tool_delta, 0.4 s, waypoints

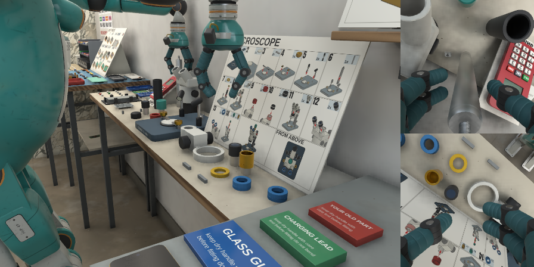R 47 131 705, 0 100 -1, -93 0 35, 34, tips 0 -26 145, 12 25 147, -12 25 147. L -85 161 1276, -1 100 0, -83 -1 56, 43, tips 0 31 145, 12 -30 147, -12 -29 146. Base. Camera 305, 0 31 95, 100 0 0

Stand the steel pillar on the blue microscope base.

R500500500500500500501t500500500i500500500m500501500 L500500503500500500493t500496500i500505500m500504500
